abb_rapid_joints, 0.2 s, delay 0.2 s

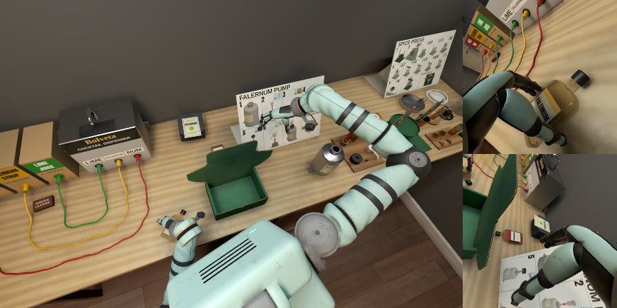R joints 88 109 -77 107 145 -67 -12, 427 -385 1149, 0 1 -100, 73 68 0, 81, tips 13 -10 103, 18 89 104, 3 90 105. L joints 9 -3 -39 126 26 -155 120, 341 92 900, 0 1 -100, -82 -58 0, 77, tips 13 6 104, 18 -84 106, 3 -84 105. Torso joints 288. Base. Camera 81 25 1797, 43 -28 -86, -49 -87 5
T_ROB_R: MoveAbsJ [88.0,108.9,-77.5,107.3,144.5,-67.3,-11.7], vmax, fine, tool0;
T_ROB_R: g_MoveTo 80.6;
T_ROB_R: Set_thumb [12.7,-10.4,103.3];
T_ROB_R: Set_index [17.8,89.1,104.2];
T_ROB_R: Set_middle [3.4,89.7,105.2];
T_ROB_L: MoveAbsJ [9.2,-3.3,-39.0,126.4,25.6,-155.3,120.0], vmax, fine, tool0;
T_ROB_L: g_MoveTo 77.1;
T_ROB_L: Set_thumb [13.0,5.5,104.2];
T_ROB_L: Set_index [17.8,-84.1,105.6];
T_ROB_L: Set_middle [3.5,-84.2,105.2];
Set_torso [287.7];
Set_base [0.0,0.0,0.0];

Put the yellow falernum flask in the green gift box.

T_ROB_R: Set_thumb [12.6,-10.3,103.3];
T_ROB_R: Set_index [17.8,89.0,104.3];
T_ROB_R: Set_middle [3.4,89.6,105.3];
T_ROB_L: MoveAbsJ [9.0,-1.8,-39.5,125.7,25.5,-153.5,120.3], vmax, fine, tool0;
T_ROB_L: g_MoveTo 67.6;
T_ROB_L: Set_thumb [13.0,-0.5,104.2];
T_ROB_L: Set_index [17.8,-80.1,105.6];
T_ROB_L: Set_middle [3.5,-79.2,105.2];
